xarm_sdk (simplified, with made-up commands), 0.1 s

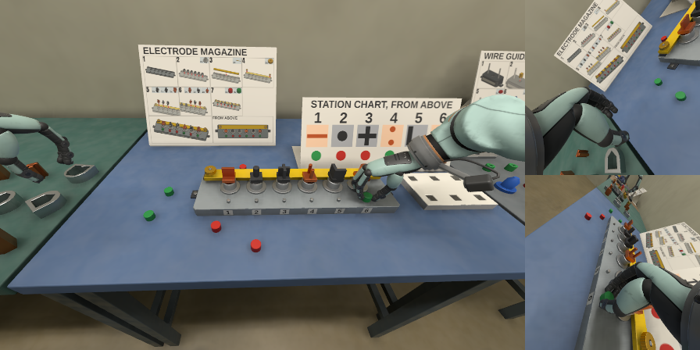R 566 -258 44, 0 0 -100, 39 92 0, 13, tips 13 27 104, 17 52 105, 3 53 105. L 563 341 137, 0 0 -100, -98 21 0, 35, tips 13 -15 105, 17 -63 106, 4 -63 105. Base. Head -3 18. Camera 293 -5 343, 76 -5 -65, -5 -100 2
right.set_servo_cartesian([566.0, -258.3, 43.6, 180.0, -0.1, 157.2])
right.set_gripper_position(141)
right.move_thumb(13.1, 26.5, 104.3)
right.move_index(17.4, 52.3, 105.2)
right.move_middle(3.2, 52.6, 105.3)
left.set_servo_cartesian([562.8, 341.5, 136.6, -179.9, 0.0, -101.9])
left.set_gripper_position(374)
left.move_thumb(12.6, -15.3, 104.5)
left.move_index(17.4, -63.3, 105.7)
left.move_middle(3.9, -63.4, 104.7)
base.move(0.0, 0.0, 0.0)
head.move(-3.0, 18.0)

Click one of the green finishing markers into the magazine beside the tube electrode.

right.set_servo_cartesian([566.1, -258.2, 41.5, 180.0, -0.2, 157.1])
right.set_gripper_position(3)
right.move_thumb(13.1, 28.5, 104.3)
right.move_index(17.4, 51.3, 105.2)
right.move_middle(3.2, 51.6, 105.3)
left.set_servo_cartesian([562.8, 341.6, 136.6, -179.9, 0.1, -101.9])
left.move_thumb(12.5, -14.6, 104.9)
left.move_middle(3.9, -63.9, 104.6)
base.move(0.0, 0.1, 0.0)
